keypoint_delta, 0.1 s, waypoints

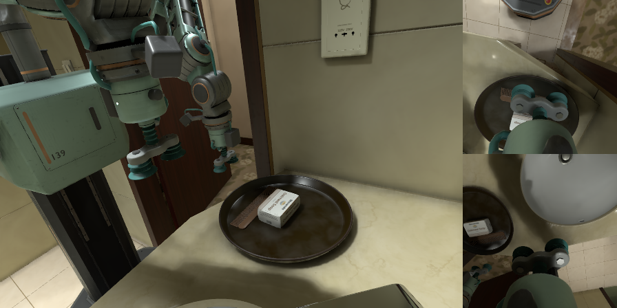R -109 131 278, 0 100 0, -58 0 -82, 40. L -58 297 565, 1 100 0, 62 -1 79, 40. Camera 403, -7 43 90, 99 15 0

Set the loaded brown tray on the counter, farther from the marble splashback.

done
